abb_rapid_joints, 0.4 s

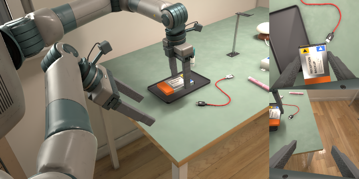R joints 83 0 -81 126 -135 99 83, 486 182 184, 58 39 -72, 56 -83 0, 100. L joints 101 74 -103 111 -94 85 83, 531 486 97, 8 7 -99, 71 -70 1, 74. Torso joints 636. Camera 685 -316 606, -34 76 -55, 93 34 -10
T_ROB_R: MoveAbsJ [83.1,0.4,-80.8,126.1,-135.1,99.0,82.8], vmax, fine, tool0;
T_ROB_R: g_MoveTo 100.2;
T_ROB_L: MoveAbsJ [101.4,73.8,-103.1,111.2,-93.8,85.5,82.7], vmax, fine, tool0;
T_ROB_L: g_MoveTo 74.3;
Set_torso [636.1];

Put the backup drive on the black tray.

T_ROB_R: MoveAbsJ [83.1,0.4,-80.8,126.0,-135.0,99.0,82.8], vmax, fine, tool0;
T_ROB_L: MoveAbsJ [98.8,81.0,-102.3,102.6,-91.1,85.4,74.2], vmax, fine, tool0;
T_ROB_L: g_MoveTo 64.4;
